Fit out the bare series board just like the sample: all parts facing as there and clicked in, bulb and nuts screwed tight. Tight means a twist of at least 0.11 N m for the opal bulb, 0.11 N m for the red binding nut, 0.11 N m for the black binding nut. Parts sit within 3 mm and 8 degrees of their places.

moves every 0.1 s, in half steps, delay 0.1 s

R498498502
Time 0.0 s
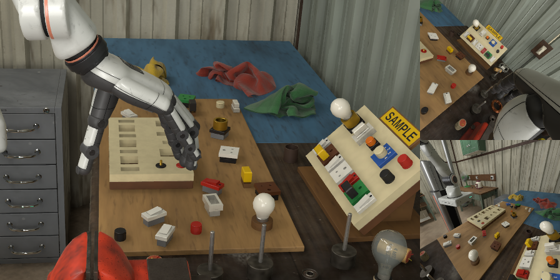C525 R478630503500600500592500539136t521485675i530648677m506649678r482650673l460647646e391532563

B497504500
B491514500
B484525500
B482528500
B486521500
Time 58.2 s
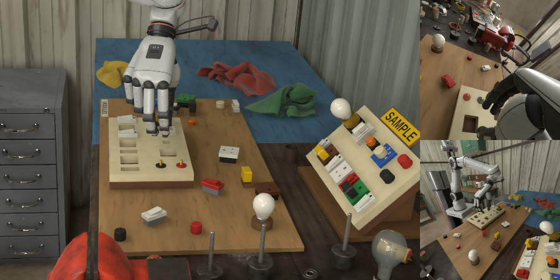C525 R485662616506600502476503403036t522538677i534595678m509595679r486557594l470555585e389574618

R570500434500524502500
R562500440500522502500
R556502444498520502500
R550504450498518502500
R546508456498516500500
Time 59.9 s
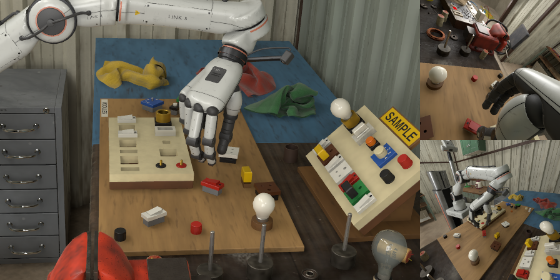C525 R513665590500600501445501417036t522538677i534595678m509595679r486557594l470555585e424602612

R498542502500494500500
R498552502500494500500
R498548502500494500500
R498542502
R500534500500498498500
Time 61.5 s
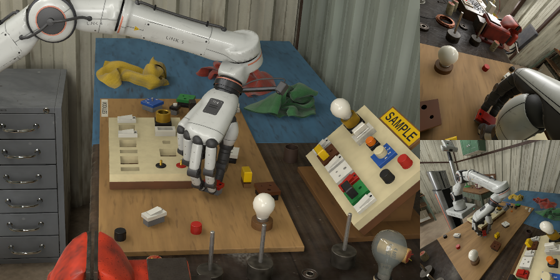C525 R513683590500600501449501414023t522544677i534588679m509588679r486557594l470555585e424602613

Rt500501499i499498499m500498499
Rt500509497i499497499m500497498r500500498l501501498
Rt501516495i498495498m500495497r500500496l501501496
Rt501519495i499492498m500492497r500500496
Ri499491497r500500496l501501496
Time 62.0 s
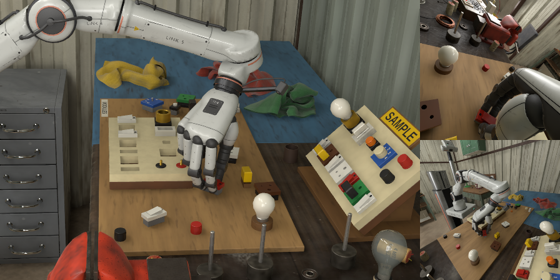C525 R513683590500600501449501414019t522545676i533585678m509586678r486557591l470556582e424602613

Rr500500496l501501496
R498500500i498491497r500501496
Rr500501496l500501497
Rt502517495r500501496l500501497
hold
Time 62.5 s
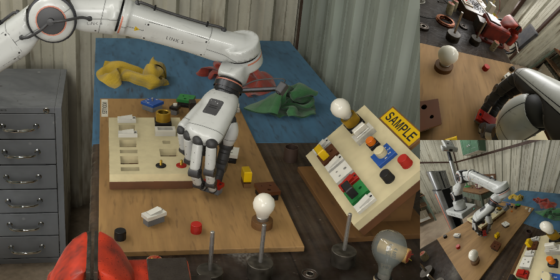C525 R513684590500600500449501414019t521546676i534585678m509586678r486558585l470558577e424602613

Rr500501497l500501497
R500496500
R500490500r499502498l500501498
R498478500
R496460500500498500500
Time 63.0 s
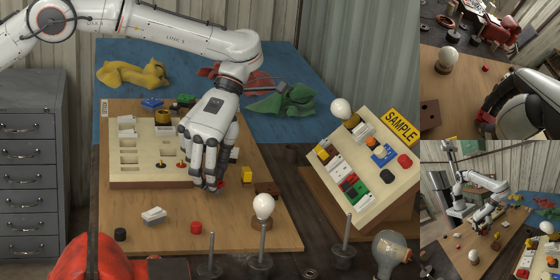C525 R513682591500600501449501414019t521546676i534585678m509586678r486559581l469559573e424602613

R488446504500492500500r500502499
R474442514500484500500
R456446522498478500500
R442452530498476500500
R434462534500476500500
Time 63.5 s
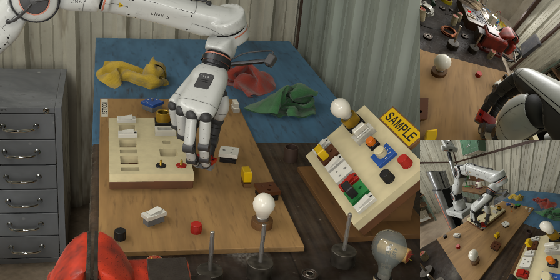C525 R506669594501600500461500408019t521546676i534585678m509586678r486561580l469559572e415592614

R428472536500474500500
R424480540500474502500
R422486542500474502500
R420496542500472502500
R414504542500472502500
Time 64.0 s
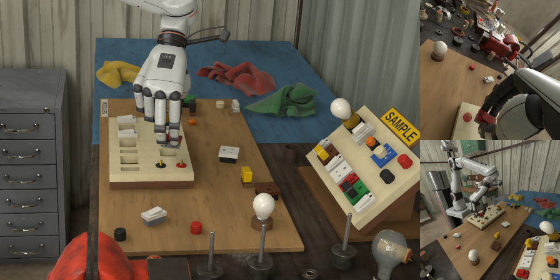C525 R486663605501600500486501401019t521546676i534585678m509586678r486561580l469559572e390575615

R412512542500472502500
R418520540500472502500
R434526532500476502500
R454528522500482502500
R474524512502490502500
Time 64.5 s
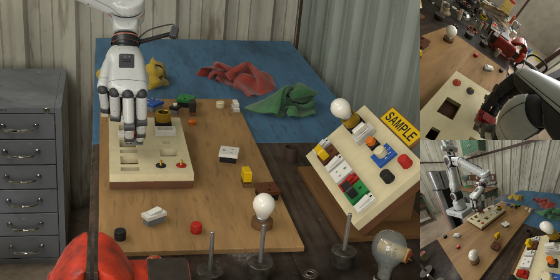C525 R466669615501600500512499401019t521546676i534585678m509586678r486561580l469559572e368568613

R490512504
hold
hold
hold
hold
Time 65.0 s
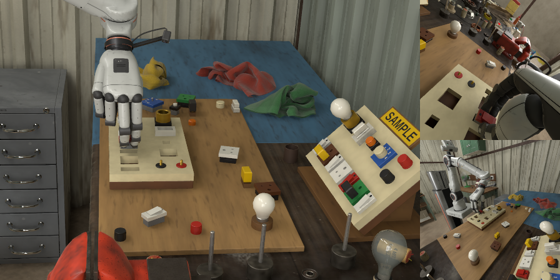C525 R464671616500600500514500401019t521546676i534585678m509586678r486561580l469559572e366567612

hold
R500500498
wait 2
R498498498
hold
R500500498498500500500
R500504498496502500500
R500506498496502500500
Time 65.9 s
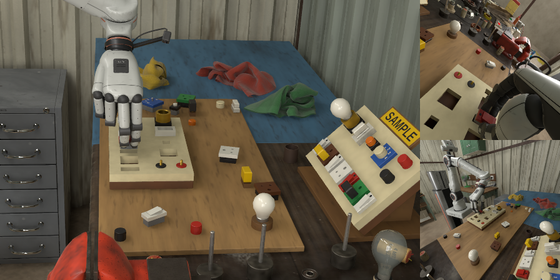C525 R464672616500600500514500401019t521546676i534585678m509586678r486561580l469559572e366567612

R500506498
R500506498498502500500
R498508498
R498508500
R500508500t503517495i499492498
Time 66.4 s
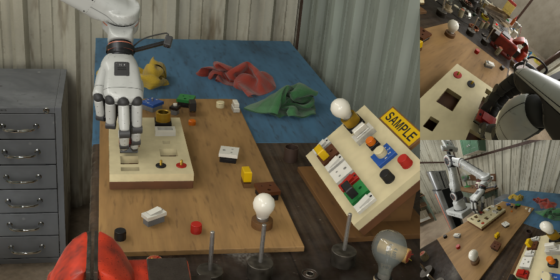C525 R464674615500600497512497401019t521546676i534585678m509586678r486561580l469559572e368568613

R500508500
R500508500
R498508500
hold
hold
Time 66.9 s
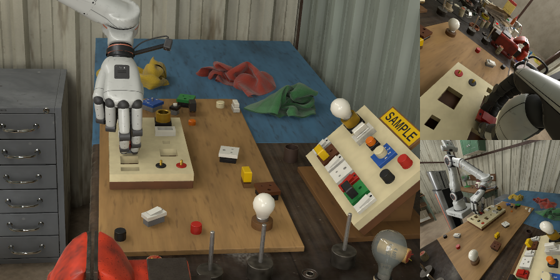C525 R464675616500600497513497401019t522546676i534585678m509586678r486561580l469559572e369568614

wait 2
Rt501508498i499496499m499496499
Rt499500500i500499500m500499500
Rt500499500i500501500m500501500
Rt500499500i500502500m500502500
Rt500498500i500502500m500502500
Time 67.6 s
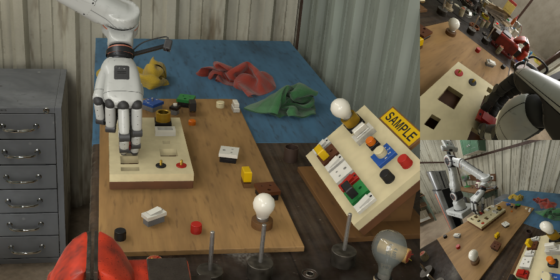C525 R464676616500600497513497401022t522544677i534587679m509587678r486561580l469559572e369568614

Rt500498500i500503500m500503500
Rt500493500i500510500m500507500r500497504l501498503
Rt500495500i500511500r500498504l501496505
Rt500497500i500509499r500497509l501498507
Ri500500499r500500506l500499505
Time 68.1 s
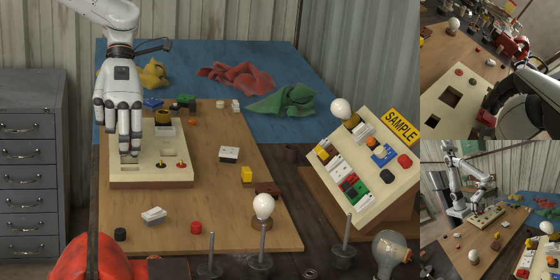C525 R464676616500600497512497401037t521538677i534597678m509594678r486559584l470556576e369568614

Ri500497500r500499503
Rr500500503l500500502
R500494500l501500502
R500486500r500500503l501500502
R498480500502500494500r500500503l501500503
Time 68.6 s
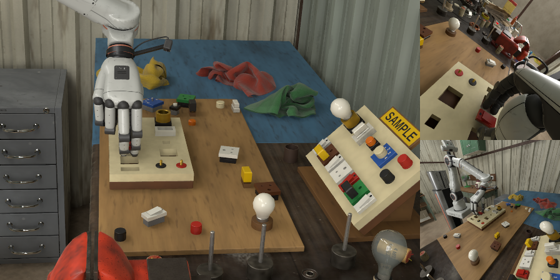C525 R464675616500600497512497401036t521538677i534595678m509595678r486558591l470556582e369568614

R494478502504498488500r500499502
R492480502506498484500
R494480502506500484500
R494484502506502488500
hold
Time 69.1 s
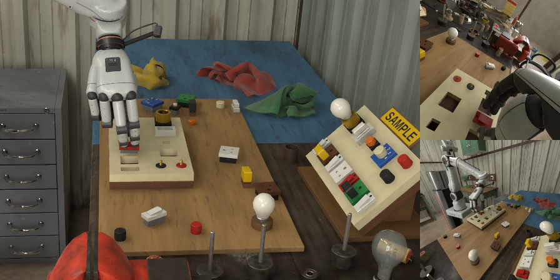C525 R463670617512599502513500401036t521538677i534595678m509595678r486557593l470556585e360566610

hold
hold
R500498498t500505500i500495500m500494500
hold
Rt500505500i500494500m500494500
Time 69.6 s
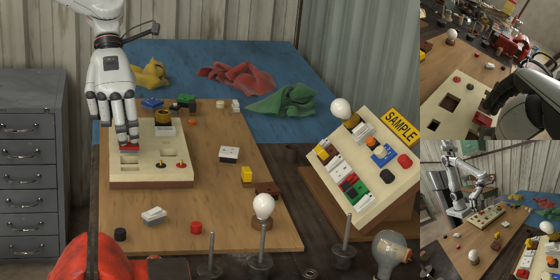C525 R463669617513599502512501401031t522540677i534592678m509592678r486557593l470556585e359566610

Rt500504500i500494500m500494500
Rt500504500i500494500m500494500
Rt500504500i500494500m500494499
Rt500504500i500494500m500494499
Rt499504500i500494500m500494500
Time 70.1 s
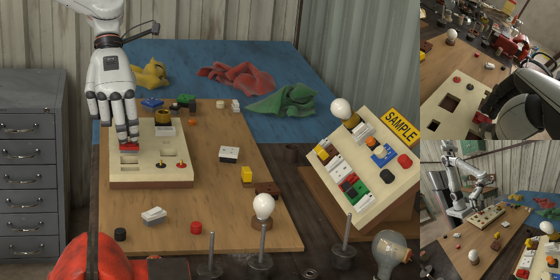C525 R463669617513599502512501401015t522547677i534583678m509582678r486557593l470556585e359566610

Rt499505500i500494500m500495500
Rt500505500i500494500m500495500
Rt500505500i500495500m500496500
Rt500505500m500497500
Rt500505500
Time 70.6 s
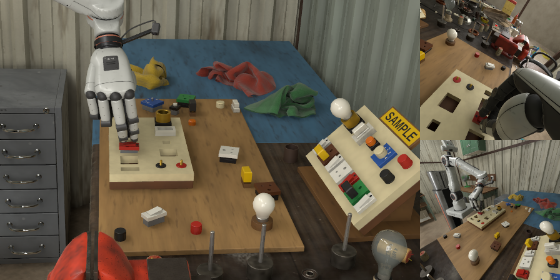C525 R463669617513599502512501401000t521554677i534574679m509574678r486557593l470556585e359566610

Rt500505500
Rt500504499i499497499m500498499l500500499
R500500500t501508497i498495498m499496498r500501497l500500497
R500506500t501511496i498494497m499494497r500500496l501500496
R500514500t502516494i498493497m499492496r500500496l501501496
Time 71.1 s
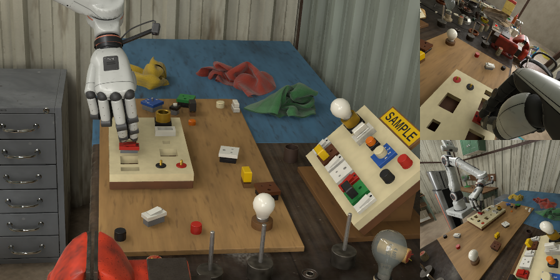C525 R463670617513599502512501401000t521559676i533572678m509573677r486557592l470556582e359566610

R500520500i498493497r500500496l501501496
R498520500r500500496l501501497
R498524498r500501496l500501497
R498530500r499501496l500501497
R496532500r499501496l500501497
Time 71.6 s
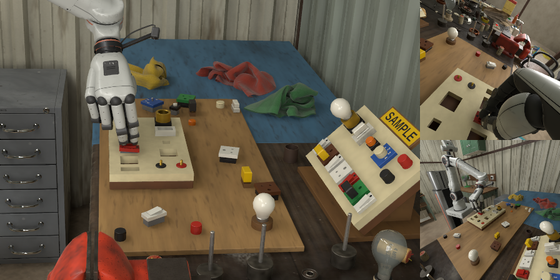C525 R464672617514599502512501401000t521560676i533571677m508571676r486558585l470558577e360566610

Rr500501496l500501497
R498526502i499494498r500501497l500501497
Rr500502498
hold
R498514504t502512496i499497499m500497498r499501500l500500501
R498494504t501499498i501509501m500507500r500498503l501497503
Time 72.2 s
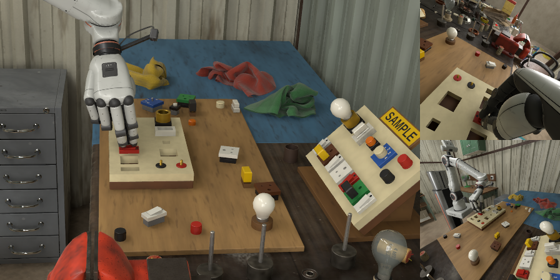C525 R463673616515599502512500401000t521559676i533570677m509571677r486560580l469559572e360566610

R502476490500494504500t500483501i502518501m500519502r500498509l501499506
R510462468498488502500t500477502i501520501m500515501r500498507l501498507
R516462444498484504500t500482502i500516501m500516501
R522470428498480504500t500492500i499508500r500500503
R528478416498478504500r500500503l500500502
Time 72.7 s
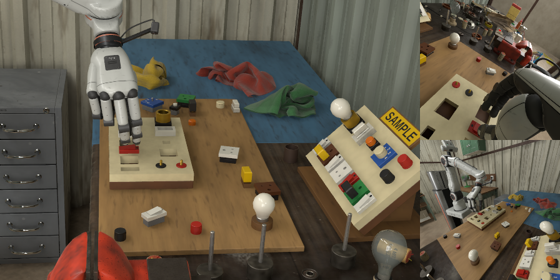C525 R465667611511599502520500402030t521540677i534592679m509590678r486557588l470556580e356566608

R530484408496478504500r500500503l500500502
R532488402496476504500r500500503l500500502
R530494402496476502500r500500503l501500502
R530496402494476502500
R532496404494476502500l501499501
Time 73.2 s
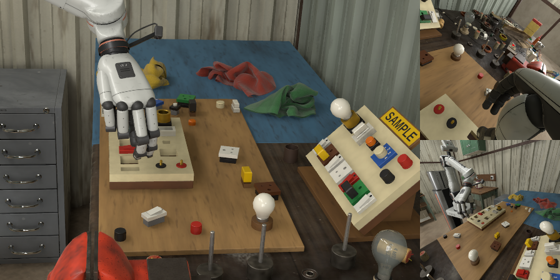C525 R473663586505600503542501409036t521538677i534595678m509596678r486557593l469556583e354566607

R532498404496478502500l500499501
R532504404496478502500
R528510414496480502500
R522514432496484500500
R514510456496490498500
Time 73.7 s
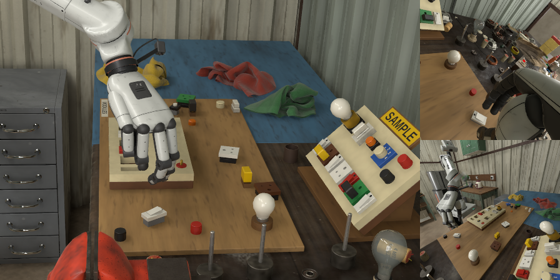C525 R481664560500600502561502420036t521538677i534595678m509596678r486557594l470555585e362567605

R506504482498496498500
hold
hold
hold
hold
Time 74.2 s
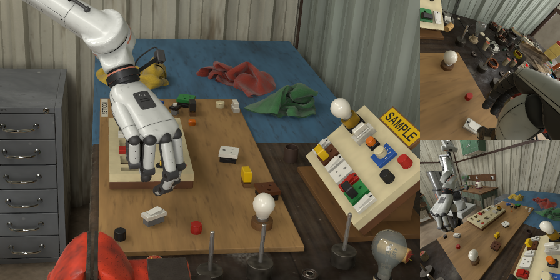C525 R483666554500600501564501423036t521538677i534595678m509596678r486557594l470555585e365567603

hold
R498500502
hold
hold
hold
R500520502
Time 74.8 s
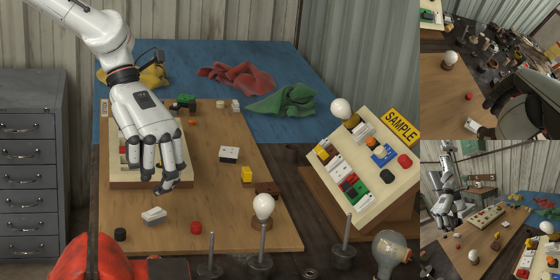C525 R483666554500600500564500423036t521538677i534595678m509596678r486557594l470555585e364567604

R500540502
R498552502
R498550502
R498542502
R498534502
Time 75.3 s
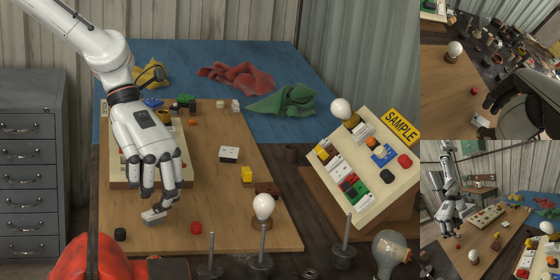C525 R483677555500600501564501423036t521538677i534595678m509596678r486557594l470555585e368568602

R500528500
R500526500
R498514500
hold
hold
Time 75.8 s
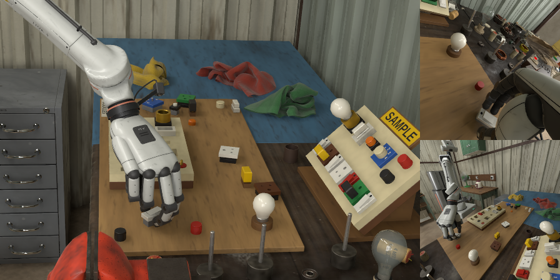C525 R483683555500600501564500423036t521538677i534595678m509596678r486557594l470555585e372568602

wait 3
R500500500t500505500i500494500m500494500
hold
Rt500505500i500494500m500494500
R498500500t500504500i500494500m500494500
Rt500504500i500494500m500494500
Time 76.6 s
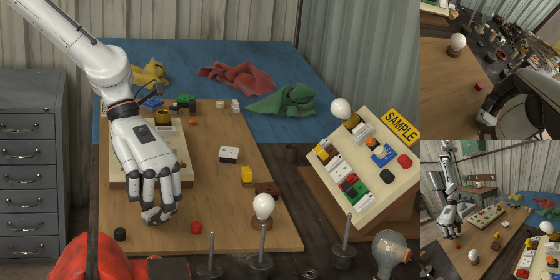C525 R484683555500600501564500423024t521543677i534589678m509589678r486557594l470555585e372568602

Rt500501500i500494500m500494500
Rt500506498i499497498m500498498r500500499l501500499
Rt501513496i499495498m500496497r500500496l501501496
R500500500t502520494i498494497m500494496
Rt502517495i499492498r500500496l501501496
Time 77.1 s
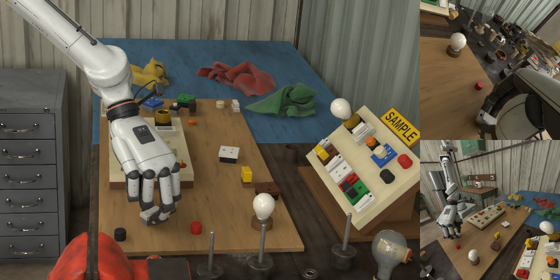C525 R483684555500600501564500423019t521545676i534585678m509586678r486557591l470556582e372568602

Ri499491497m499492497r500500496l501501496
R498500498r500500496
R498498498r500501496l500501497
R498492500m500492497r500501496l500501497
R498480506500504500500
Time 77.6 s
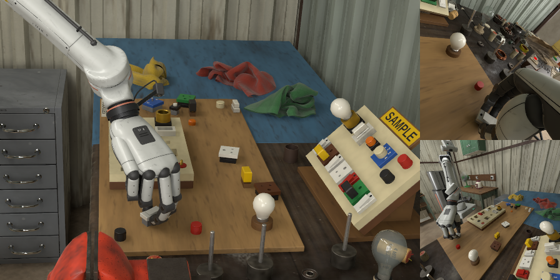C525 R483683554500600501564500423019t521545676i534585678m508586678r486557585l470558576e372568601

R496466514500510500500r499501496l500501497
R488460526500516500500
R480460542500518500500
R472466558500522502500r500502498l500501499
R466468572500528502500
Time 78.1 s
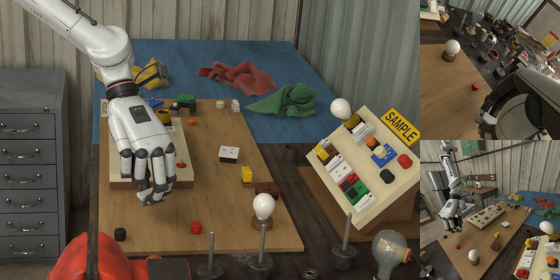C525 R480675561501600500554500416019t521545676i534585678m509586678r486558581l469559573e366567604

R462476582500532502500
R462484590502532502500r499502499
R464492592502532504500
R468500586502530504500
R476508572502524504500
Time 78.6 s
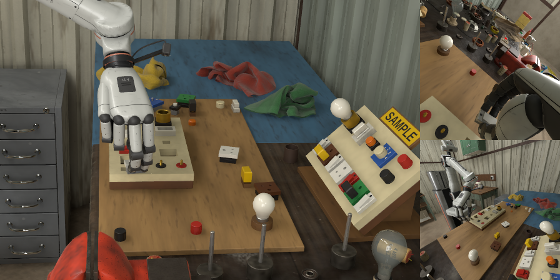C525 R471669584502600499527499404019t521545676i534585678m509586678r485561579l469560572e361566607

R482512552502518504500
R490510530504512504500
R496504512
R498502502502500502500
hold
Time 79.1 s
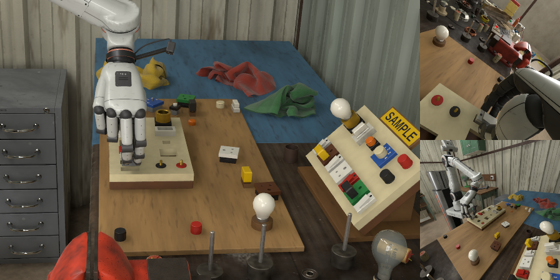C525 R468671594500600500515500401019t521545676i534585678m509586678r485561579l469560572e364567609

hold
R498502498498502500500
R498504496496502500500
R498506498496502500500
R498508498496502498500
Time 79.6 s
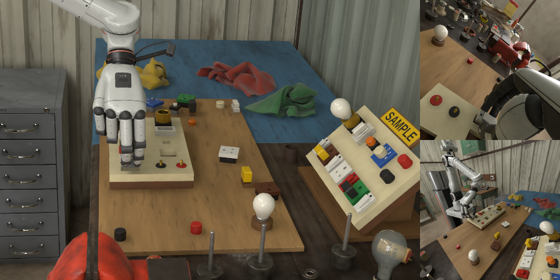C525 R468672593500600498514498401019t521545676i534585678m509586678r485561579l469560572e365567609

R498508500
R498508500
R500506500
R498508500
R498508500
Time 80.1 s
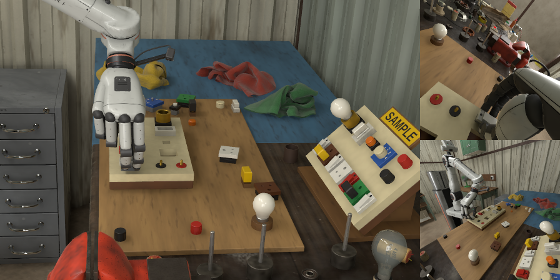C525 R467674593501600497513496401019t521545676i534585678m509586678r485561579l469560572e366567610

R498508500
R498508500
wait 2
Rt501508498i499496499m500496499
Rt499500500i500499500m500499500
Rt500499500i500501500m500501500
Rt500499500i500502500m500502500
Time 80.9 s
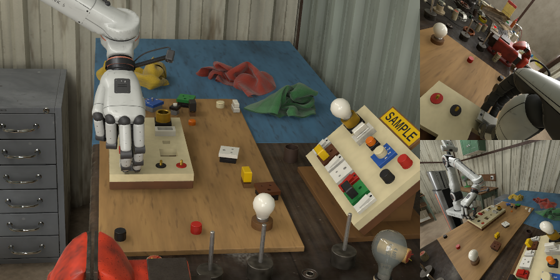C525 R467675593501600496513496401021t521544676i534586678m509586678r485561579l469560572e366567610

Rt500498500i500502500m500502500
Rt500497500i500503500m500503500
Rt500494500i500509500m500508500r500498505l501497503
Rt500496500i499510500m500507500l500498504
Ri499506500m500504500r500497509l501497508
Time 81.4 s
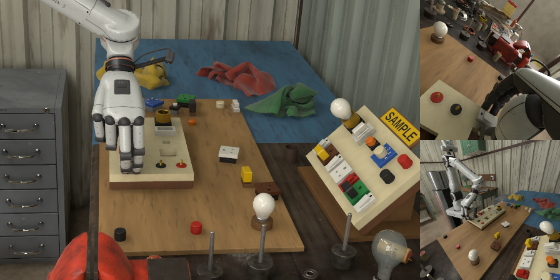C525 R467676594501600497513496401033t521539676i534593678m509593678r485560582l469558574e367567610

Ri500501500r500499506l500499505
Ri500498500r500500505
Rr500500503l501500502
R500494498r500500503l501500502
R500486500r500500503l501500502
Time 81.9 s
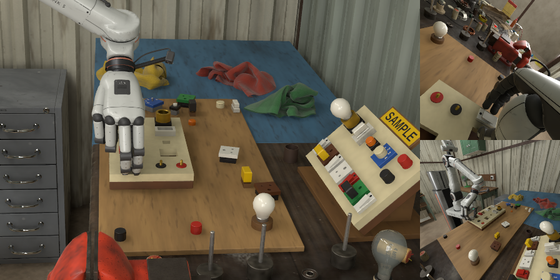C525 R467676593501600497513497401036t521538676i533595678m509595678r486558591l469556581e367567610

R496478502502500496500r500499502l500500502
R494476504506500488500r500499502
R492476504508500484500l501499502
R490478502508500486500
R492482502504500490500
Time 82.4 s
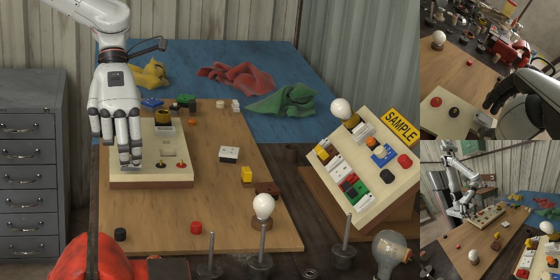C525 R467670595509600501513500401036t521538676i533595678m509595678r486557594l470555584e360566608

R498490500502500494500
R500498500
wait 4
R500498498
hold
hold
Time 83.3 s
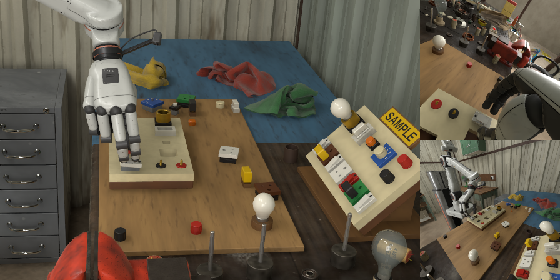C525 R466669595513599502513501401036t521538676i533595678m509595678r486557594l470555585e355566607

hold
Rt500504500i500495500m500495500
hold
Ri500495500m500495500
Rt500503500i500495500m500495500
Rt500503500i500495500m500495500
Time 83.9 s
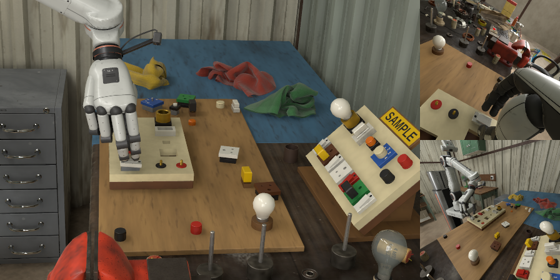C525 R466669595513599502513501401027t521542676i533590678m509590678r486557594l470555585e355566607

Rt500503501i500494500m500495500
Rt500503501i500494500m500495500
Rt500504500i500494500m500495500
Rt500506500i500494500m500494500
Rt500506500i500494500m500494500
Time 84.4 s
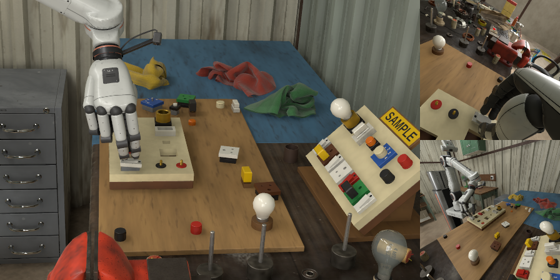C525 R466669595513599502513501401012t521547677i534580678m509581678r486557594l470555585e355566607

Rt500506500i500494500m500494500
Rt500506500m500495500
R500500500t500506500
Rt500506500
R500502500t500504499i500498499m500498499r500500499
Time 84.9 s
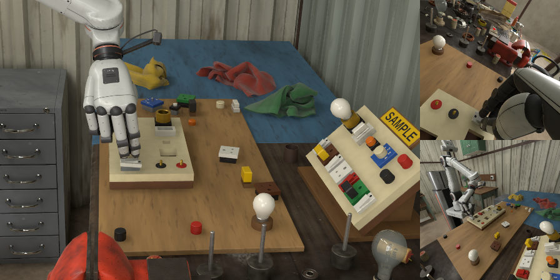C525 R466669595513599502513501401000t522556677i534573678m509573678r486557594l470555585e355566607

R498502500t500506498i499497499m499497499r500500497l500501498
R498506500t501508497i499496498m499496498r500500496l500501497
R498514498t501513495i498494497m499494496r500500496l501501496
R498520498t501513495r500500496l501501496
R500520498t502516494i498493497m500493496r500500496l501501497
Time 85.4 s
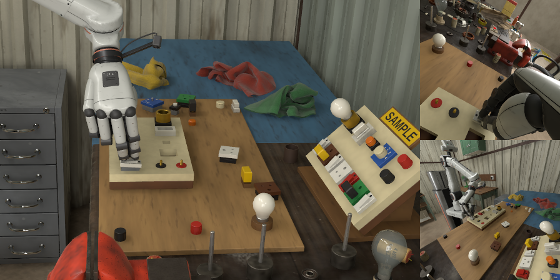C525 R466671594513599502513500401000t521560676i533572677m508572677r486557590l470556581e356566608

R500524500m500493497r500501496l501501497
R498530500r500501496l500501497
R498532502m499494498r500501496l500501497
Rr500501496l500501497
Rr500501496l500501497
